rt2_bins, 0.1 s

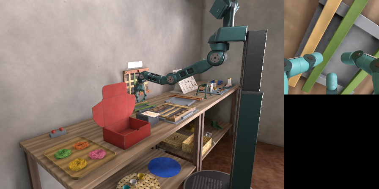R 704 -134 69, 0 0 -100, -89 46 0, 33, tips 0 -25 152, 22 13 152, -21 12 152. Base. Camera 32 1280 492, 40 -89 -23, -91 -41 -3

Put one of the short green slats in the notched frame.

0 128 128 122 129 130 128 197 128 128 128 128 128 128 128 128 128 128 128 128
